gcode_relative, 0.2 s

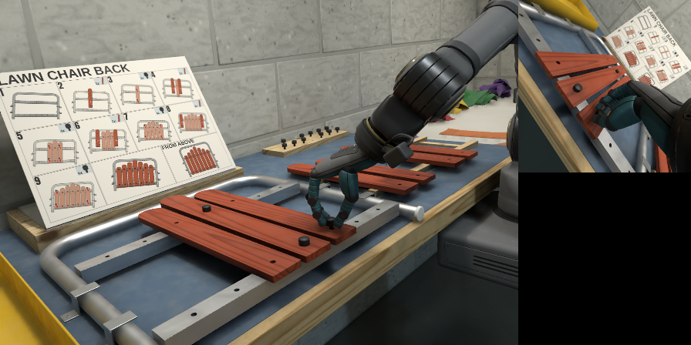R 183 493 57, 10 3 -99, 96 27 10, 8, tips 13 29 104, 20 50 105, 5 50 104. Base. Camera -168 924 289, 73 -63 -27, -67 -73 -10

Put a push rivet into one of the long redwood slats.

G91 G1 X-0.4 Y0.1 Z-0.9 A0.0 B0.0 C0.0 S0.0
